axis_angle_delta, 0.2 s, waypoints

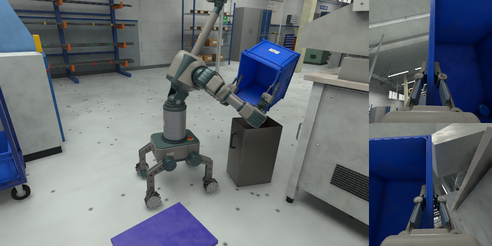R 643 -222 800, 47 -5 88, 39 -88 -26, 12. L 552 65 800, 47 -6 88, 39 -88 -27, 12. Base. Camera -446 -1356 1135, 33 86 -40, 94 -35 2

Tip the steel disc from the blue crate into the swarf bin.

right position: -1.1 -0.4 0.1; rotation: 0.31 -0.94 -0.12 8.4; gripper: 0.1
left position: -1.3 -0.1 0.0; rotation: 0.25 -0.97 0.00 8.2; gripper: 0.0
base: 0.0 0.0 0.0
